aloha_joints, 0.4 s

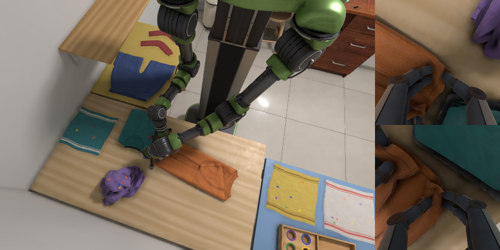R joints 10 -22 121 31 -73 127, 371 -218 20, 1 -1 -100, -76 -65 0, 21, tips 0 -20 146, 12 19 146, -12 18 147. L joints -45 28 64 21 -56 146, 489 -238 20, 0 0 -100, 30 -96 0, 18, tips 0 17 145, 12 -18 147, -12 -18 147. Torso joints 587. Base. Camera 685 5 1081, -39 -11 -91, -31 95 1
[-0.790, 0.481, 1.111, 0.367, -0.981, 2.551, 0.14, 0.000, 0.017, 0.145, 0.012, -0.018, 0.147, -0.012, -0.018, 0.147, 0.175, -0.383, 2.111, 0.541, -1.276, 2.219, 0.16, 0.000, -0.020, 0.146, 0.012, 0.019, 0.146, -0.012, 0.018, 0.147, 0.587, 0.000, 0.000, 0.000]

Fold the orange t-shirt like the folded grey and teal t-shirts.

[-0.788, 0.474, 1.114, 0.367, -0.982, 2.549, 0.03, 0.000, 0.010, 0.145, 0.012, -0.011, 0.147, -0.012, -0.011, 0.147, 0.167, -0.378, 2.099, 0.536, -1.271, 2.224, 0.05, 0.000, -0.012, 0.146, 0.012, 0.012, 0.147, -0.012, 0.008, 0.147, 0.586, 0.000, 0.000, 0.000]
